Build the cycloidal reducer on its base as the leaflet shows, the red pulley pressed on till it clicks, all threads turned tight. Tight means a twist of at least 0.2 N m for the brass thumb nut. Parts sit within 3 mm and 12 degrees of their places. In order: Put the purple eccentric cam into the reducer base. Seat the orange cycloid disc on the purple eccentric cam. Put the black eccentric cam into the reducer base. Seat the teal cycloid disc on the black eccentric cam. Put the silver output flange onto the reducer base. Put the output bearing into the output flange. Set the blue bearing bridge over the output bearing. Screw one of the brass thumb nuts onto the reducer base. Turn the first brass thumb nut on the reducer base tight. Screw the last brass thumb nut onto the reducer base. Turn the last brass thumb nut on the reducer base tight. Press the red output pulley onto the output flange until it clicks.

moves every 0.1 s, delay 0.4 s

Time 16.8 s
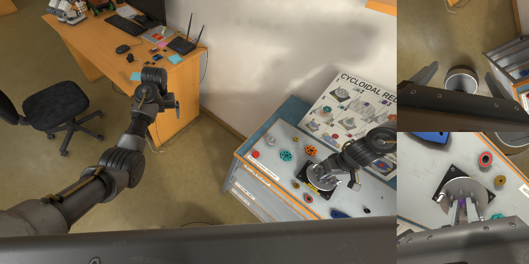C557 R627677318500600500400500494017e651563283 L462656378500600500600500505110e447616303

hold
R500493500
R500484500
R500472500
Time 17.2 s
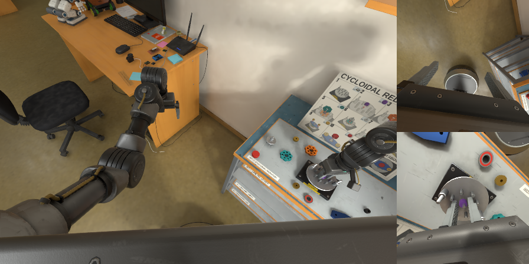C557 R627677318500600500400500494024e650563283 L462656378500600500600500505110e447616303

R500465502
R501469511500498500500
R503479524499496500540
R506493542499493500540e488497529
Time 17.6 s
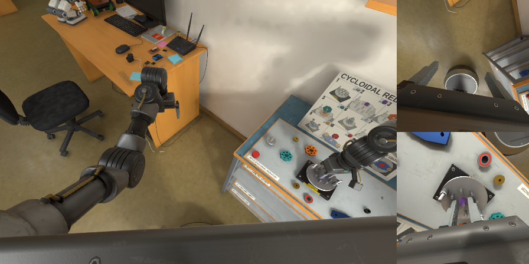C557 R627674318500600500400500494024e651561281 L462656378500600500600500505110e447616303

R508506555499491500540e480503541
R508519558500489500539e473511548
R507530552500490500500
R506534541501491499500
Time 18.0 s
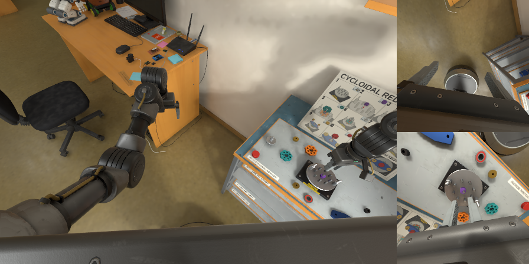C557 R628662323500600500400500491024e652557281 L462656378500600500600500505110e447616304

R504533529501493499500
R502525516
R501516505
R501508500
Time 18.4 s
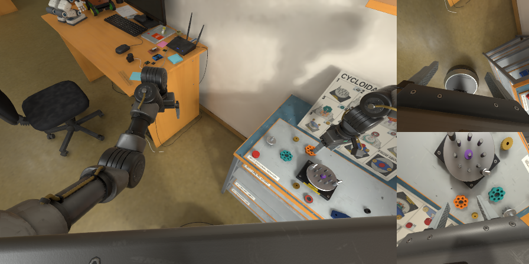C557 R631669345499600499403499477070e642561299 L462656378500600500600500505110e447616303

hold
hold
hold
R500507499
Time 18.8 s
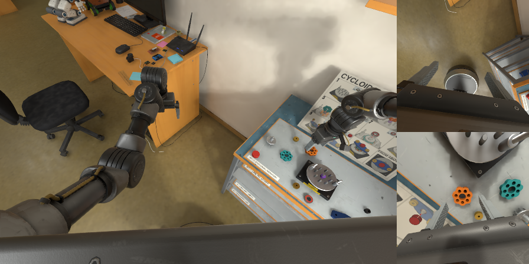C557 R632680353500600500404500471072e633569307 L462656378500600500600500505110e447616303

R500514498500499500500
R500517498
R500514500
R500508500
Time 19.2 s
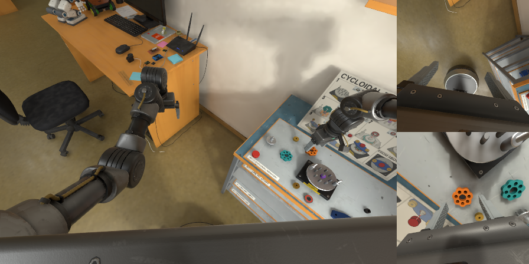C557 R632680354500600500404500471072e633569307 L462656378500600500600500505110e447616303

R500502500
hold
R500500500500500500460
R500500500500500500460
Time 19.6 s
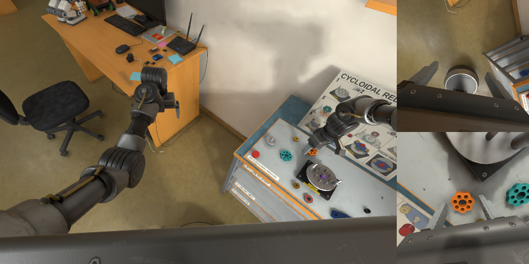C557 R632686353500600500404500470072e630573308 L462656378500600500600500505110e447616303

R500500500500500500460
R500499500500500500460
R500499500500500500460
R500499500500500500490
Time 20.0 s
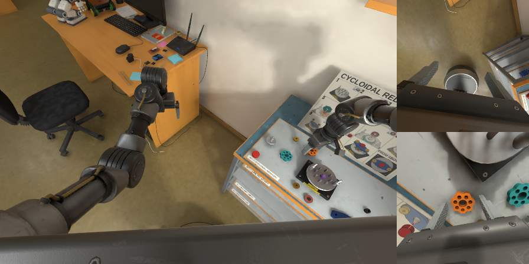C557 R632687353500600500404500471072e630574308 L462656378500600500600500505110e447616303

R500500500500500500490
R499500500500500500490
hold
hold
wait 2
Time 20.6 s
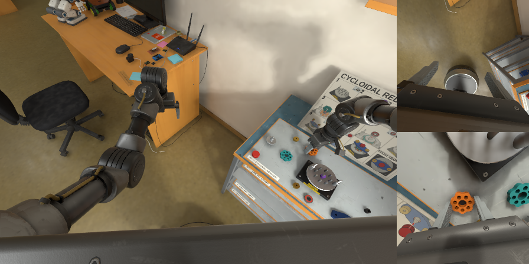C557 R632687353500600500404500471052e630574308 L462656378500600500600500505110e447616303

hold
R500493499
R500485497500501500500
R499473489500502500500
R497464478500503500500
R495457468500505500500
R494457460500507500500
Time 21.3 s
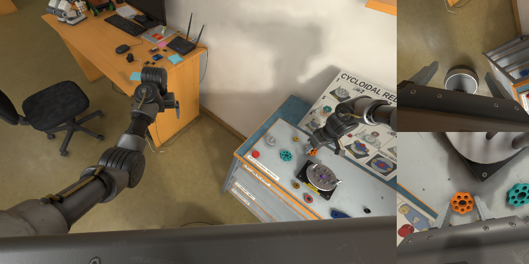C557 R632685353500600500404500471052e632572307 L462656378500600500600500505110e447616303

R493463453499507501500
R492471449499507501500
R492487452499506500500
R493502459499505500500
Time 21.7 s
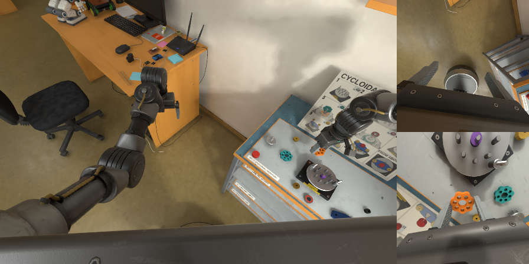C557 R631672345501600501403501475052e641563299 L462656378500600500600500505110e447616303

R496517474499503501500e504501490
R498525488
R500522497500501500500
R500515499
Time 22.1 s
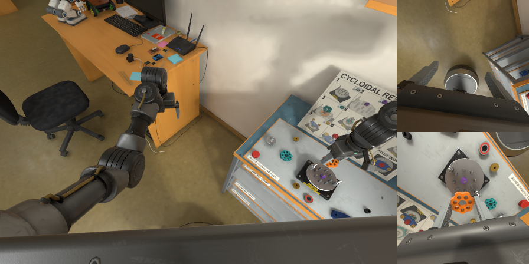C557 R627660324501600501401501485052e653556279 L462656378500600500600500505110e447616303

hold
R499501499
hold
R500500500
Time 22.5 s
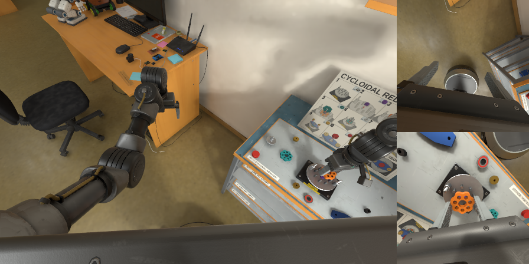C557 R627668318500600500401500487052e652558280 L462656378500600500600500505110e447616303

hold
R500502500500499500500
R499503499
R499504499500499500500
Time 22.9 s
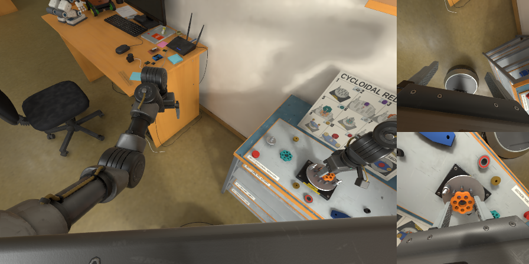C557 R627670318500600500401500488052e652559281 L462656378500600500600500505110e447616303

R499504500
R500505501
R500504501
R500502500
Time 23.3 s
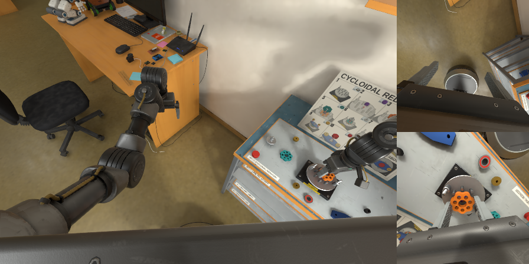C557 R627671318500600500401500487052e652559281 L462656378500600500600500505110e447616303

hold
hold
R500501499500500500510
R500501499500500500508
